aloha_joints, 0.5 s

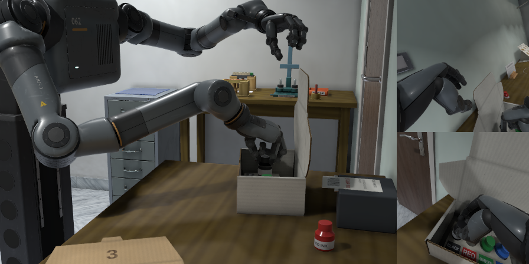R joints 27 19 -40 101 26 -60 43, 581 52 879, -6 41 -91, 95 29 7, 16, tips 17 29 123, 25 63 125, 6 61 125, -13 42 57. L joints 26 73 -19 125 67 -32 36, 601 153 1135, 33 -53 -78, -79 31 -54, 39, tips 17 -19 123, 26 -74 125, 6 -75 125, -13 -40 67. Torso joints 656. Base. Camera 870 -1020 1192, -39 89 -22, 92 40 -1
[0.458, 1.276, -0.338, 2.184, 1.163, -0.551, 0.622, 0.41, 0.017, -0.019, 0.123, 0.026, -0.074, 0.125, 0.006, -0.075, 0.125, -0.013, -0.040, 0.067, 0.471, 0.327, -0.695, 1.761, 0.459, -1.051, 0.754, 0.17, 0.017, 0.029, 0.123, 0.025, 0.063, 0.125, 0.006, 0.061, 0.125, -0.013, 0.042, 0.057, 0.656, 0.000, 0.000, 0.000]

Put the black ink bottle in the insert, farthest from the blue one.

[0.458, 1.276, -0.338, 2.184, 1.163, -0.551, 0.622, 0.41, 0.017, -0.019, 0.123, 0.026, -0.074, 0.124, 0.006, -0.075, 0.124, -0.013, -0.040, 0.066, 0.459, 0.323, -0.703, 1.738, 0.451, -1.021, 0.745, 0.01, 0.020, 0.044, 0.119, 0.024, 0.056, 0.122, 0.006, 0.053, 0.121, -0.013, 0.043, 0.056, 0.656, 0.000, 0.000, 0.000]
